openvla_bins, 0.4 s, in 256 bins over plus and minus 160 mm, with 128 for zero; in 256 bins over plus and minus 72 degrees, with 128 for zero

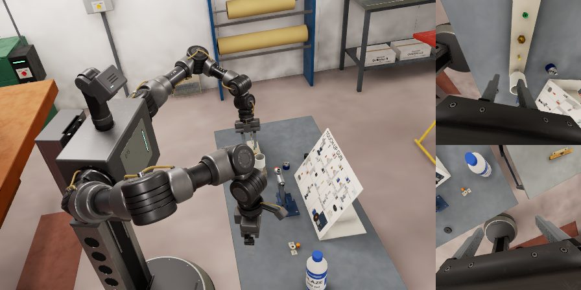R 102 266 1107, 12 79 61, -17 62 -77, 110. L 149 2 1801, 15 94 30, 98 -10 -17, 38. Base. Camera 1967, -12 -79 -61

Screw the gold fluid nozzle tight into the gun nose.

128 128 128 128 128 128 255 139 126 156 150 144 137 87 128 128 128
